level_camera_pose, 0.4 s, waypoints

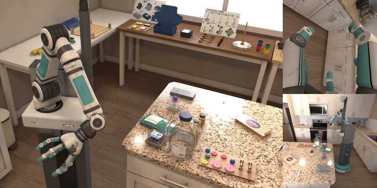R -337 912 922, -74 54 -40, -53 -12 84, 126, tips 0 -66 153, 70 -22 151, 43 59 151, -43 59 151, -70 -22 151. Base. Camera 1204, 2 52 85, 100 -4 0
R416728481426554460447488584126t500500500i500500500m500500500r500500500l500500500 B500500500

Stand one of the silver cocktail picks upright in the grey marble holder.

R416728481426554460447488584068t500547491i477507501m486481501r514481501l523507501
